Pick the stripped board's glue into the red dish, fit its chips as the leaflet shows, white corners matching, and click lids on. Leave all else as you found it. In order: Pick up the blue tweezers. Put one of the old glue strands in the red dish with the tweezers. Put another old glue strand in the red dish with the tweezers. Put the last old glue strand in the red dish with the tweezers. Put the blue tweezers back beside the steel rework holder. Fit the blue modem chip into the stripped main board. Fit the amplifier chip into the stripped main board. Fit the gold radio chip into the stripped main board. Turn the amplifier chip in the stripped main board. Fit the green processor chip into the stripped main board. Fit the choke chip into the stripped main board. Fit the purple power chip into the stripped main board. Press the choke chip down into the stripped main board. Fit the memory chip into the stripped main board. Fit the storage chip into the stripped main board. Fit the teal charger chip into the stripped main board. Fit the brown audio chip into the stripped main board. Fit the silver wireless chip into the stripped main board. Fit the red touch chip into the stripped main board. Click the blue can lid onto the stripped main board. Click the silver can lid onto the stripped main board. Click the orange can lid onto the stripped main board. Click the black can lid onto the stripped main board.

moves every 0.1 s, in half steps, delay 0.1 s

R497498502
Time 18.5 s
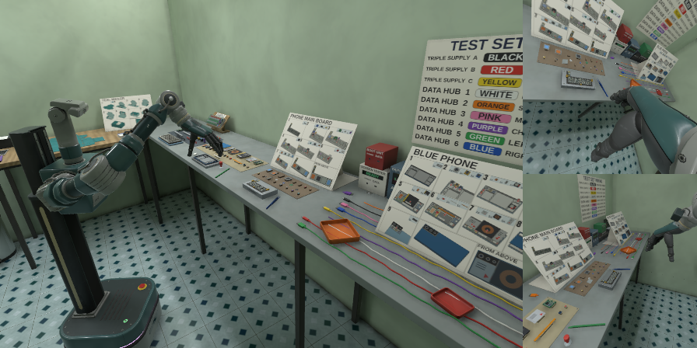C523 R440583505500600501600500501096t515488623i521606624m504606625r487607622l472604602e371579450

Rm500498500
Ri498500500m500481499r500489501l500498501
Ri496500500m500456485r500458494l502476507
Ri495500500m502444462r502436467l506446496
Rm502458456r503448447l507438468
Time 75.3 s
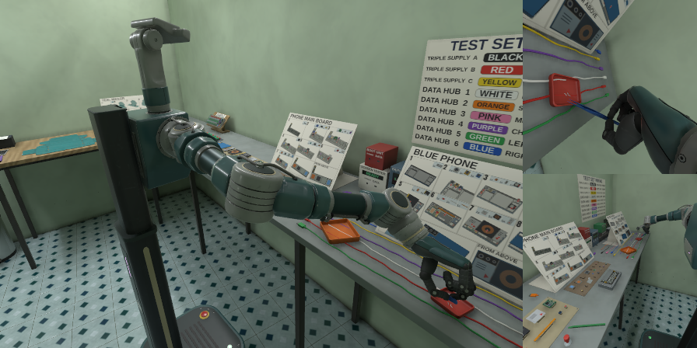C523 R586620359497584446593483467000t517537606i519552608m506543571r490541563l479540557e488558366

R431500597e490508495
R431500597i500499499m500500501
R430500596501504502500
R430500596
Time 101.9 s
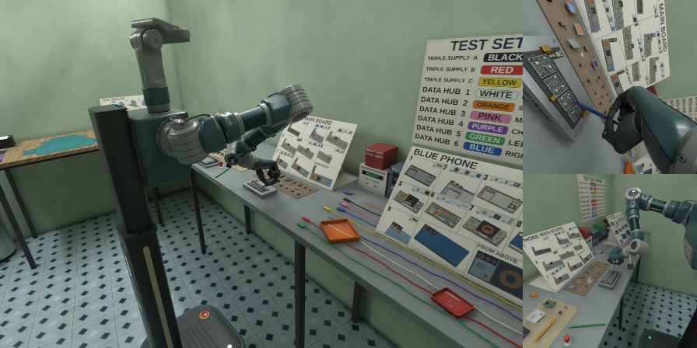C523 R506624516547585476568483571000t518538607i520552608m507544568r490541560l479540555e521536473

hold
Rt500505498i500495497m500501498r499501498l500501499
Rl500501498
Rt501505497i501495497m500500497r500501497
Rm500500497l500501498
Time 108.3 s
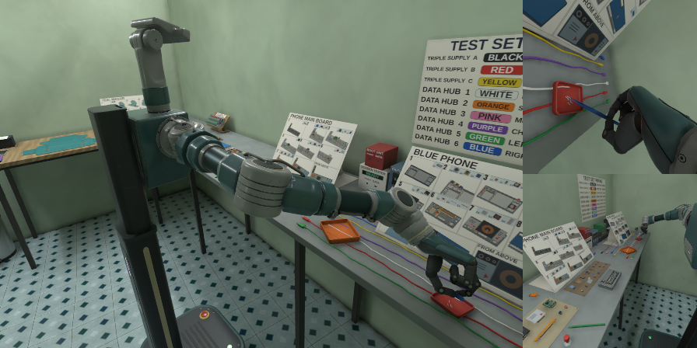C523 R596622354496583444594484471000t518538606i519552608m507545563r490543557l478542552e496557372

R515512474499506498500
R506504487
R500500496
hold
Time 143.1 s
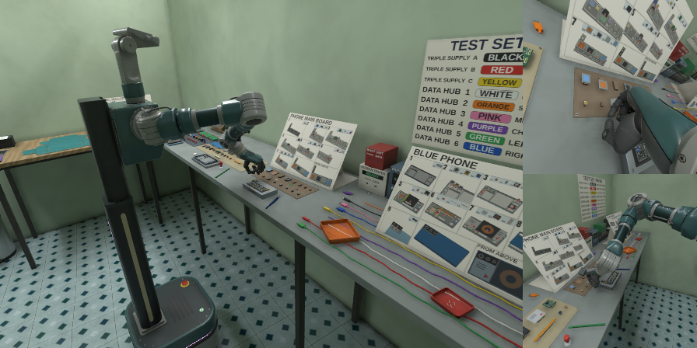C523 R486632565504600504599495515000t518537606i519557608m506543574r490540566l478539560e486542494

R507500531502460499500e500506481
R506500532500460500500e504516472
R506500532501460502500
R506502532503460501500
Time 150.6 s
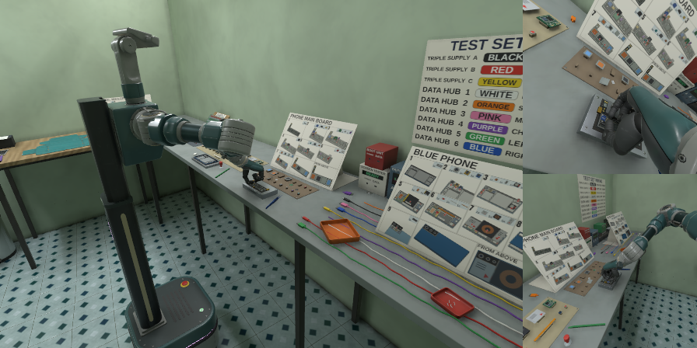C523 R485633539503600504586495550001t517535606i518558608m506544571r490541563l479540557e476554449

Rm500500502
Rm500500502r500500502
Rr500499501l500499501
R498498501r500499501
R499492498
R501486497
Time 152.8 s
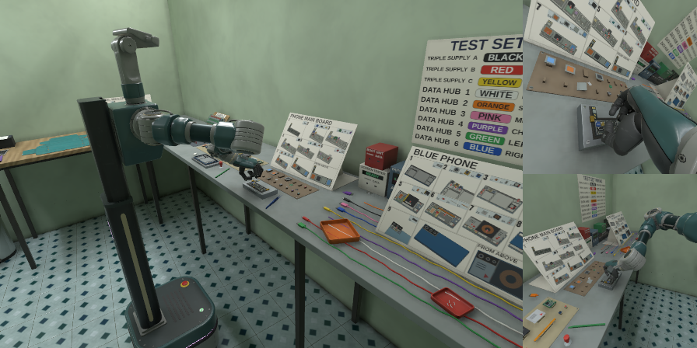C523 R484628539525597502597475500003t517534606i518561608m507543574r490540566l478539559e485561471

R490496506496536486500e516496586
R490496506494536487500e513464607
R490498506494536487500e508438622
R493496507494536487500
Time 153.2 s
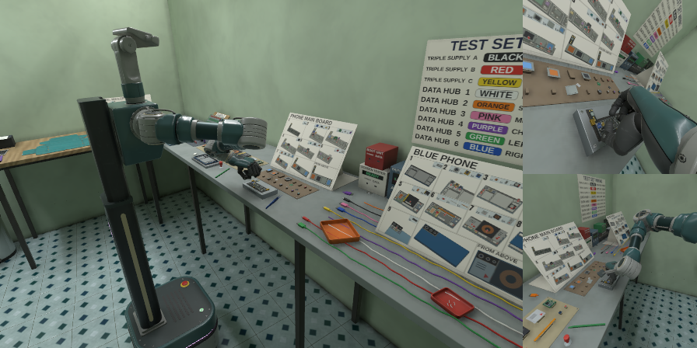C523 R483628540532594493592467477003t517534606i518561608m507543574r490540566l478539559e487556492

R494494506494536487500
R492494505494532490500e482450596
R491492508494526490500e480450585
R490494506497516495500e486474549
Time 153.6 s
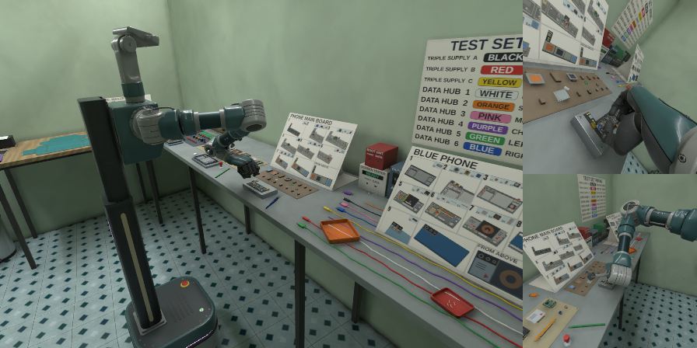C523 R482627541538591482581458458003t517534606i518561608m507543574r490540566l478539559e484546511

Re496494512
hold
hold
hold
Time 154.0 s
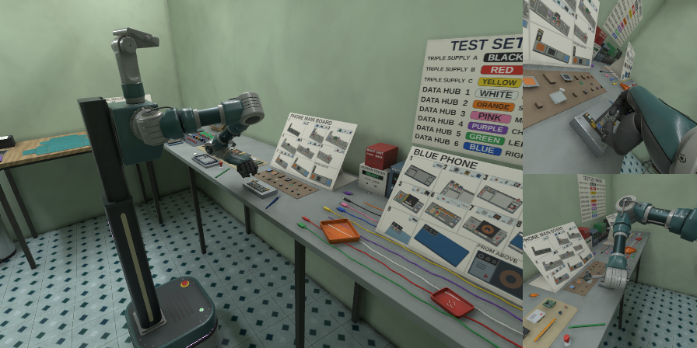C523 R481626541538590480578457455003t517534606i518561608m507543574r490540566l478539559e484545513

Rt504501501i500503502m500500501
Rt524513502i498519509m499501514r500499505l501500501
R498500501t541529495i501554507m497530546r498507531l500499513
Rt543545482i506568495m497583544r494547553l492521540
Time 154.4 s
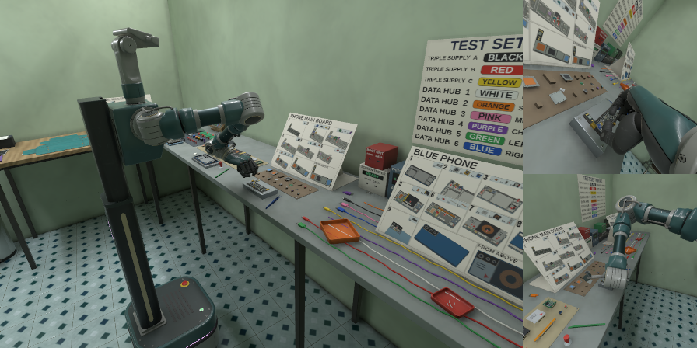C523 R481626542538590480578457455003t531539609i517572615m506543583r491539570l479539560e484545513

Rt523552470i507560480m499601515r491592535l480564537
Rt499546469i509532481m501577486r491592504l480582511
Rt492528479i505512489r499558482l486560490
Rt496510491i502499501m500507494l496523487
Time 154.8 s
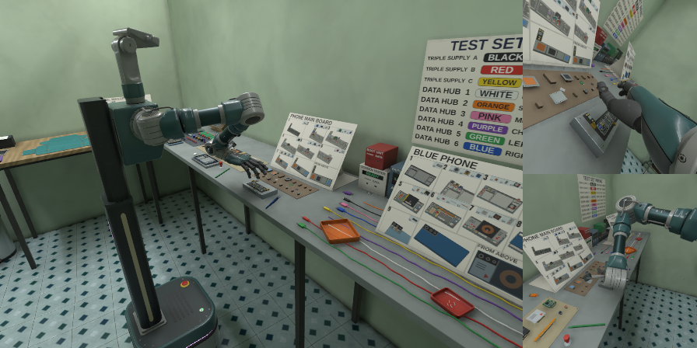C523 R481626542538590480578457455030t564597577i525641600m504644611r481630611l459608598e484545513

Rt498492506i494477519m499479513r503495503l500503498
Rt493477514i491445529m499431515r503456517l502483511
Rt481464514i492420522m501403482r505413498l512441509
Rt469456503i497432508m503422455r506414461l518423480
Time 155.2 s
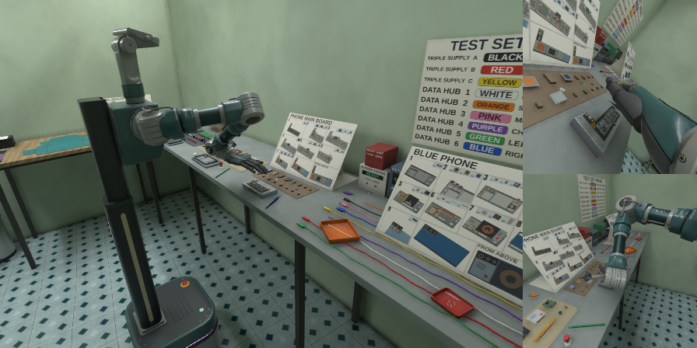C523 R481626542538590480578457455000t556589585i519606624m503601626r484612618l460608597e484546513

Rt471464495m502464454r505447450l515442460
Rt480477494l509478464
Rt491491496i500496499m500499492l504498485
Rt496496498i500498499r500500494l501500494
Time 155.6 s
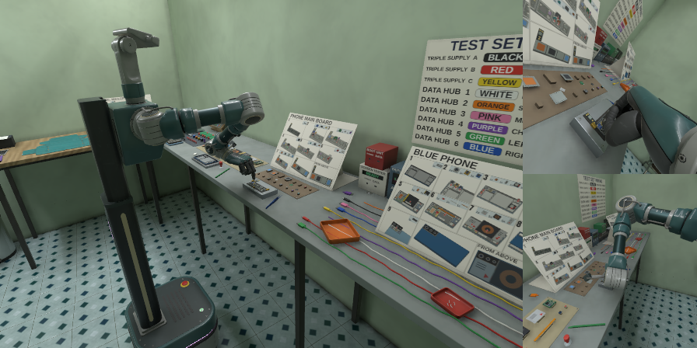C523 R481626542538590480578457455000t524548582i517552626m506544576r490540571l477538564e484546513

R497504502499502498500t497497498i500495499
R493510507498506501500i500497499
R491514508498508501500e496508519
R491514508500508500500i500499500e493502523
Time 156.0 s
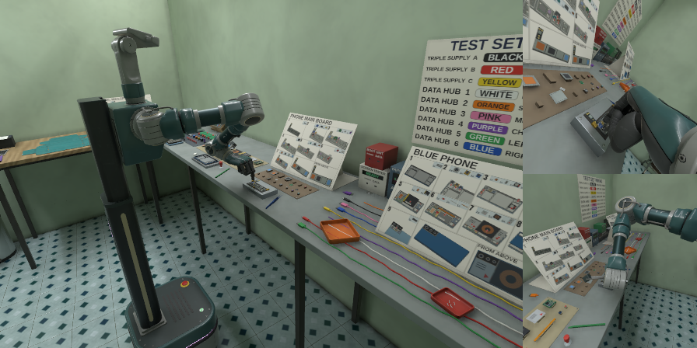C523 R481628542537590478577457453000t521545580i517548624m506543574r490540567l478538560e483547515

R493512504l500501499e494494520
R497508502e493494516
R498504501e494488513
R497504499e494486513
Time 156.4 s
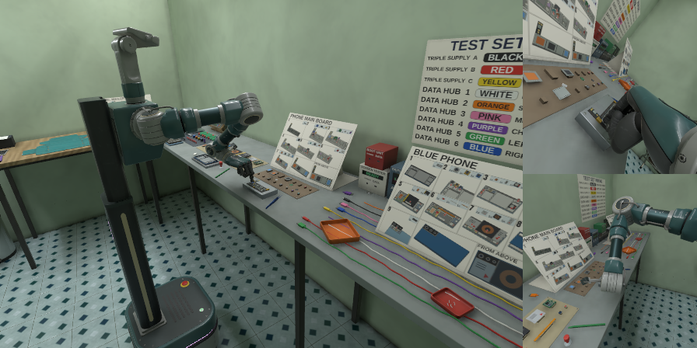C523 R480630543537590478576457451000t521544580i517548625m506543574r490540567l478539559e482546518

R497502499500498500500e492486514
R496502498498496501500e495482510
R495502496498494501500e495486508
R495500496500494500500
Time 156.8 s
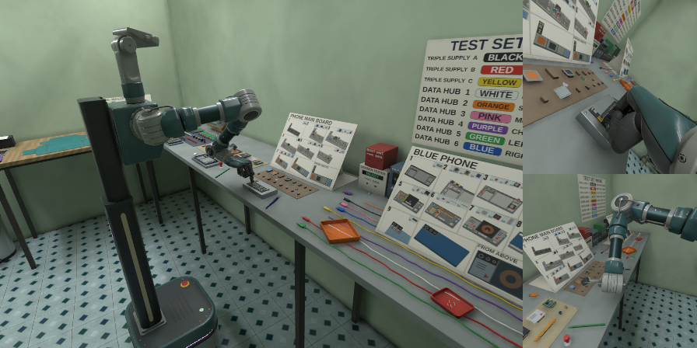C523 R480630543537590478577457453000t521544580i517548625m506543574r490540567l478539559e481542521

R498500497500494500500
R498500497500492500500
R495500496500492500500
R495502496500492500500
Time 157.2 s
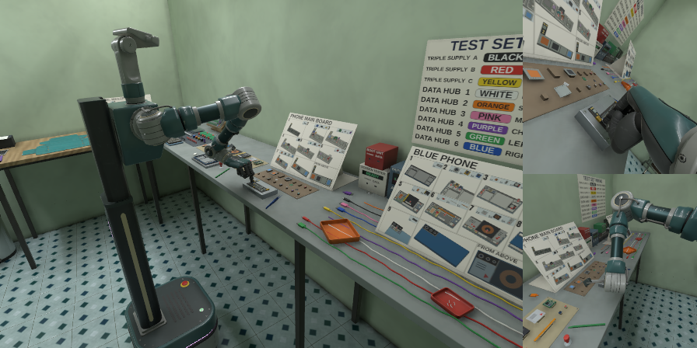C523 R480630542538590480579457457000t521544580i517548625m506543574r490540567l478539559e481541521

hold
hold
R497500499
R498500501
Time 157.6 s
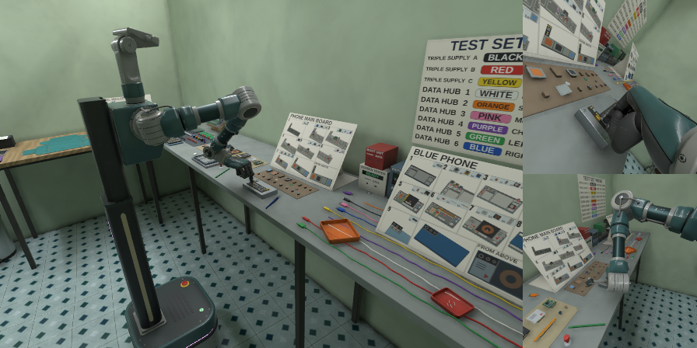C523 R480630542539590481580457459000t521544580i517548625m506543574r490540567l478539559e481541521

R499498503
R498496501
R497492499
R494488494500504500500
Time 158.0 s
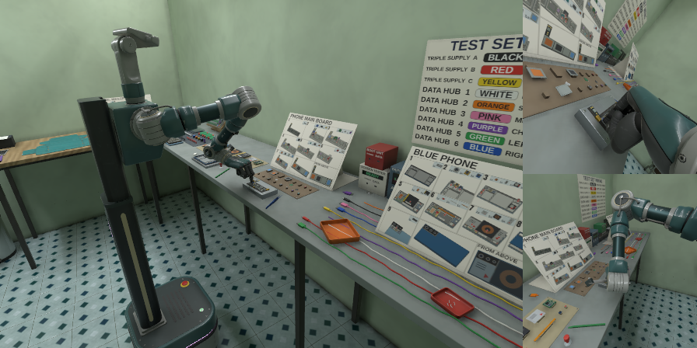C523 R480630542538590481580457459000t521544580i517548625m506543574r490540567l478539559e481541521

R494488490500506500500
R493490485500508500500
R494494487
hold
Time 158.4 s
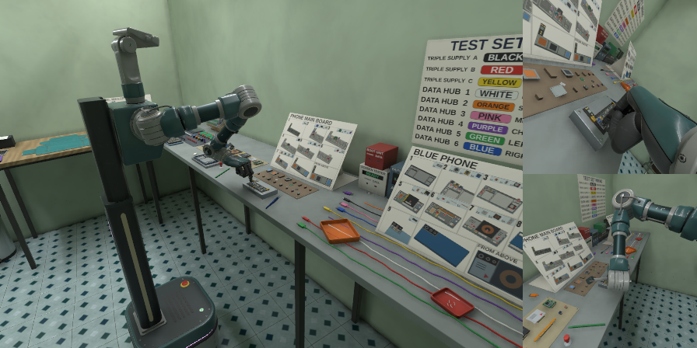C523 R479628540537590479579457455000t521544580i517548625m506543574r490540567l478539559e481540519

hold
hold
R501500506499502498500
R506502510500504500500
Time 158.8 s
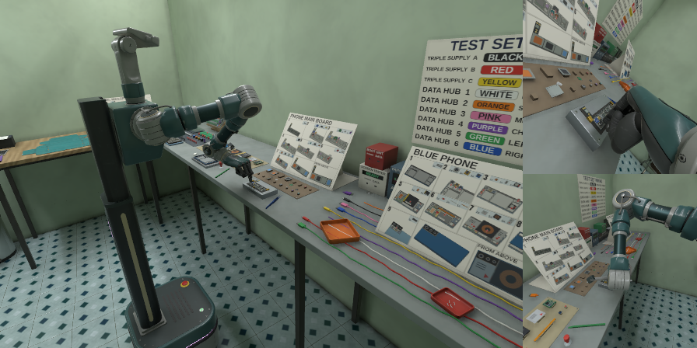C523 R479628539537590479578457455000t521544580i517548625m506543574r490540567l478539559e481540519

R508504514500506500500
R509504511500506500500
R505504508
R503504505502502499500
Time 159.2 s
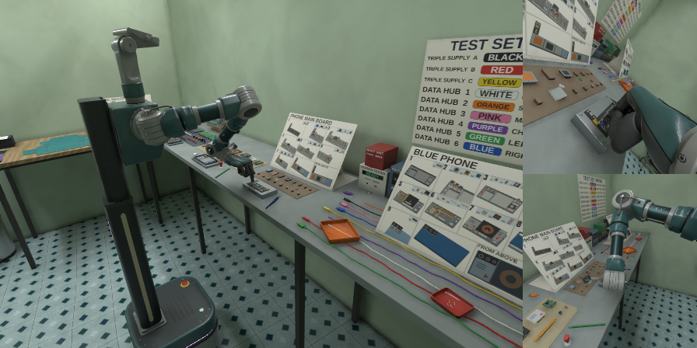C523 R481629542536590478577457452000t521544580i517548625m506543574r490540567l478539559e481541520

R499506503
R498506501
R498504501
R498502501
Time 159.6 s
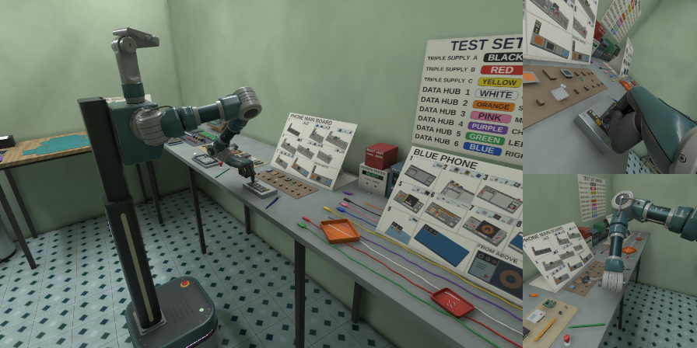C523 R482630542537590478576457451000t521544580i517548625m506543574r490540567l478539559e481542520

R496502500500498500500
R496502500500496500500
R494500501498494501500
R494500501500494500500
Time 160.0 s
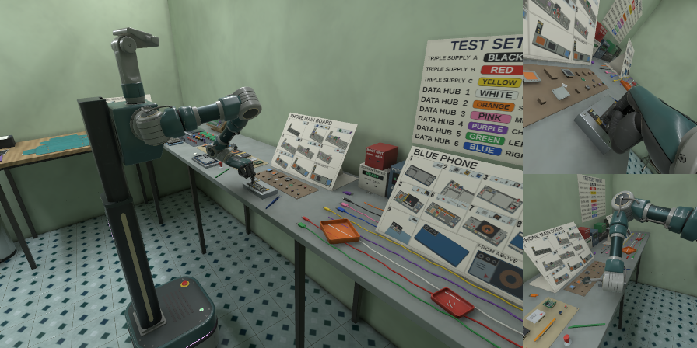C523 R481630542537590479578457453000t521544580i517548625m506543574r490540567l478539559e481542520

R494500501500494500500
R494500501500494500500
R494498501500494500500
R494498501500494500500
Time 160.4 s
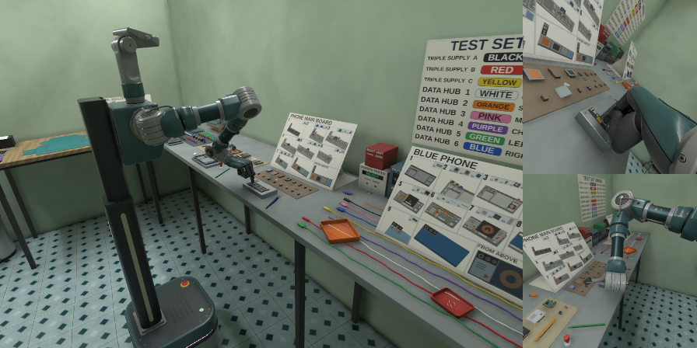C523 R481630542538590480579457457000t521544580i517548625m506543574r490540567l478539559e481541520

hold
hold
hold
R500498500
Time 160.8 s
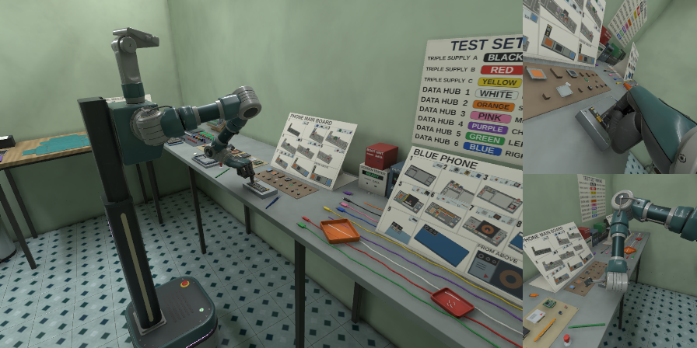C523 R480630542538591481580458458000t521544580i517548625m506543574r490540567l478539559e481541521

R500496500
R499492498
R494490494499502498500
R491488489499504498500
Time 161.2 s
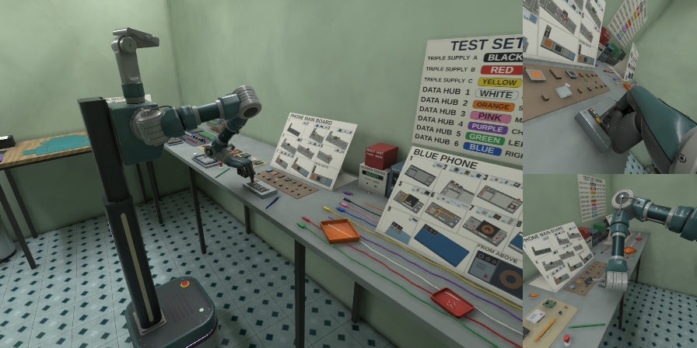C523 R481629542538590481580457458000t521544580i517548625m506543574r490540567l478539559e481540520

R489492486500506500500
R489494486500506500500
R491496489
hold
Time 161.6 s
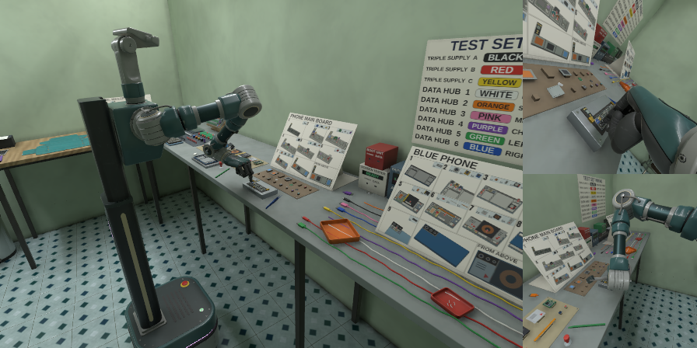C523 R479628539538590479578457455000t521544580i517548625m506543574r490540567l478539559e481540519

hold
hold
R500502500500496500500
R501504502500494500500
R501506502500494500500
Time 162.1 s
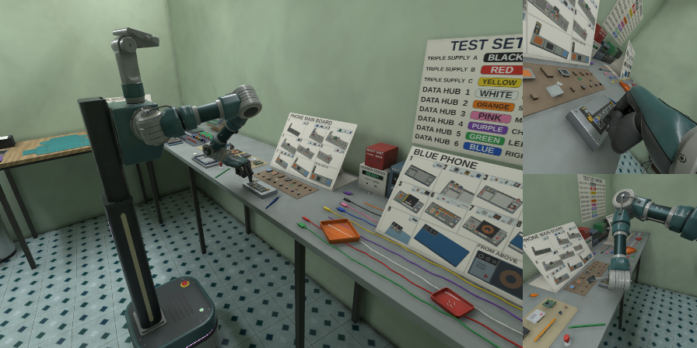C523 R479628539538590480579457457000t521544580i517548625m506543574r490540567l478539559e481540519

R500506500500494500500
R499506498
R497506499
R498504501
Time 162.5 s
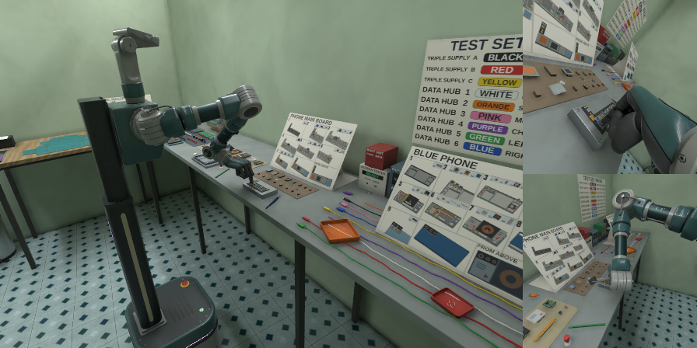C523 R480630539538590481580457459000t521544580i517548625m506543574r490540567l478539559e481541519

R498502501
R496500500500502500500
R496500500500506500500
R496500500500508500500
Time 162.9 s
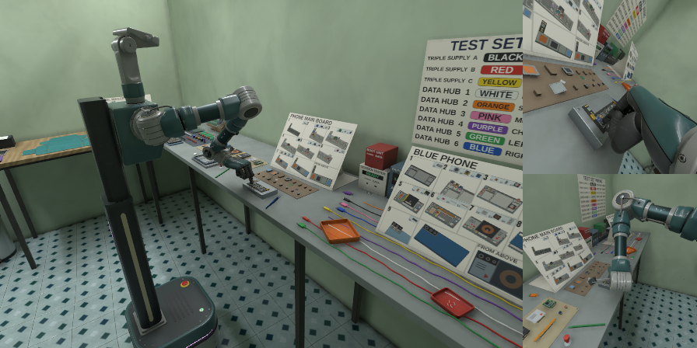C523 R480630539538590480580457458000t521544580i517548625m506543574r490540567l478539559e481541519

R496500500499508498500
R494500499499506498500
R496498500500506500500
R496498500500506500500
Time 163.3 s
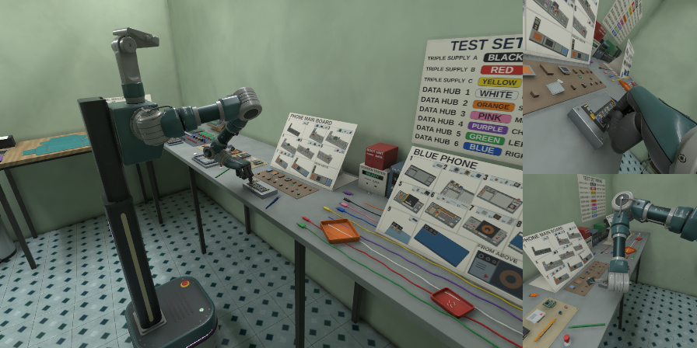C523 R479630539537590478578457454000t521544580i517548625m506543574r490540567l478539559e481542520

R496500500500506500500
R496500500
R497498499502502499500
hold
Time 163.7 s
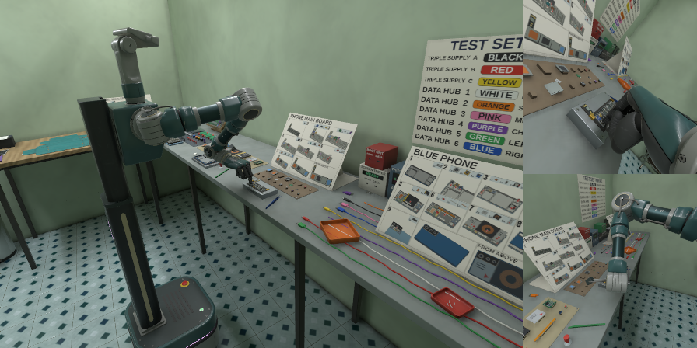C523 R479630539537590478576457452000t521544580i517548625m506543574r490540567l478539559e481542520

R500498500
R499496503
R499492503
R495488503500494500500
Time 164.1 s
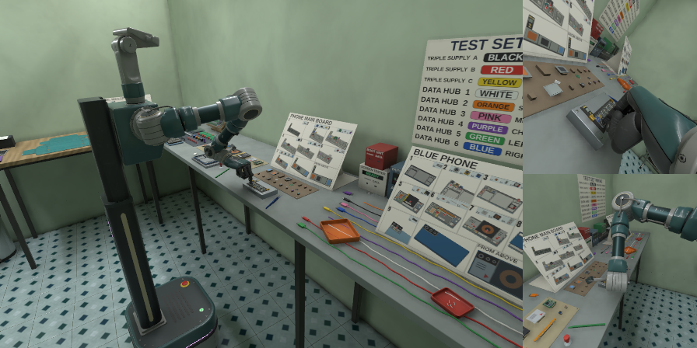C523 R479630539537590478576457451000t521544580i517548625m506543574r490540567l478539559e481542519

R494488501500490500500
R494490501
hold
hold
